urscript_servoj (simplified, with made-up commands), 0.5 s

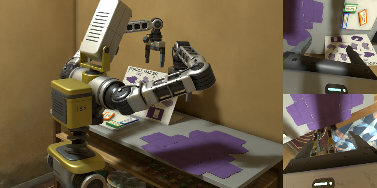R joints 125 48 -98 113 -61 98 -115, 361 -180 314, 0 0 -100, 0 -100 0, 110. L joints 131 22 -122 59 129 -99 30, 522 192 376, 0 0 -100, 0 100 0, 110. Torso joints 425. Base. Camera -742 -1327 768, 59 76 -28, 80 -60 5
right: servoj([2.1872, 0.8389, -1.7028, 1.9642, -1.0647, 1.7149, -2.0059])
right: rq_move(0)
left: servoj([2.2942, 0.3822, -2.1293, 1.0362, 2.2537, -1.7235, 0.5165])
left: rq_move(0)
set_torso([0.425])
set_base([0.000, 0.000, 0.0000])

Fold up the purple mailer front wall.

right: servoj([2.1862, 0.8319, -1.7023, 1.9618, -1.0642, 1.7139, -2.0019])
left: servoj([2.2950, 0.3879, -2.1292, 1.0411, 2.2519, -1.7212, 0.5157])
set_base([0.000, 0.000, -0.0565])
